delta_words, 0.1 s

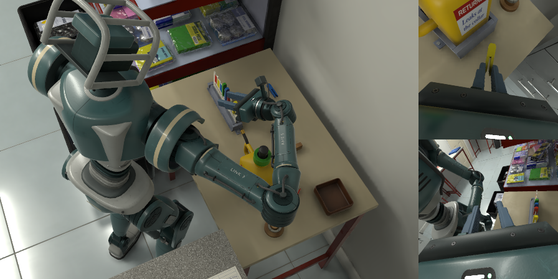R 69 1230 891, -75 40 53, 63 16 76, 36. L 43 1529 773, 54 78 -32, -50 -1 -86, 13. Base. Camera 1596, 1 86 52, 100 -1 0

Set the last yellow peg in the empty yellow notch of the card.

R right 0 L left 6 up 43 away 25 tipnear 5 cw 1 tipright 5 close 13 B500500500
